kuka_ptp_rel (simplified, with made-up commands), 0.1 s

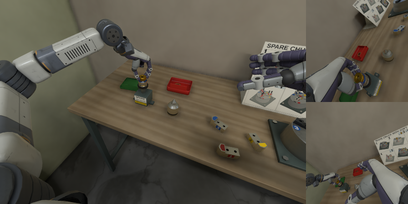R joints 75 42 -33 141 -118 84 -58, 421 -43 1183, 21 88 -42, 98 -22 1, 96, tips 15 -12 123, 21 106 124, 4 106 125, -13 107 122, -28 104 102. L joints 91 64 -76 98 90 -67 3, 588 299 991, 0 0 -100, -86 52 0, 26, tips 15 -27 124, 24 -67 125, 6 -67 125, -10 -43 56, -22 -41 51. Torso joints 601. Camera 126 35 1318, 67 31 -68, 42 -91 0

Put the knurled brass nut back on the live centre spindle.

R: PTP_REL {A1 0.00, A2 -0.03, A3 -0.04, A4 -0.06, A5 -0.02, A6 -0.01, A7 -0.03}
L: PTP_REL {A1 -0.01, A2 -0.03, A3 -0.01, A4 -0.08, A5 0.02, A6 0.00, A7 -0.05}
L: GRIP(12.8)
L: SET_thumb({thumb_x 0.0, thumb_y 6.1, thumb_z 1.0})
L: SET_index({index_x 0.1, index_y -4.0, index_z 1.0})
L: SET_middle({middle_x 0.2, middle_y -4.1, middle_z 1.0})
